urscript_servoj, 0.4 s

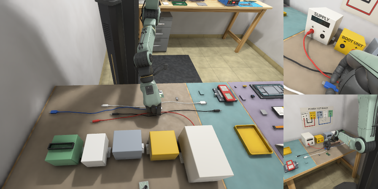R joints 65 -17 102 23 -51 -16, 326 -297 -2, 19 14 -97, 59 -80 0, 4, tips 22 40 129, 24 73 131, 8 53 89, -13 49 79. Torso joints 729. Base. Camera 453 -673 564, -33 56 -76, 84 54 3
servoj([1.1375, -0.2949, 1.7809, 0.4068, -0.8948, -0.2835])
rq_move(247)
set_thumb([0.022, 0.040, 0.129])
set_index([0.024, 0.073, 0.131])
set_middle([0.008, 0.053, 0.089])
set_ring([-0.013, 0.049, 0.079])
set_torso([0.729])
set_base([0.000, 0.000, 0.0000])

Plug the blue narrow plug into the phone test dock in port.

servoj([1.1370, -0.2935, 1.7746, 0.4072, -0.8914, -0.2839])
rq_move(255)
set_thumb([0.022, 0.045, 0.127])
set_index([0.025, 0.067, 0.129])
set_middle([0.008, 0.052, 0.089])
set_ring([-0.013, 0.049, 0.078])
set_base([0.000, 0.000, -0.0001])
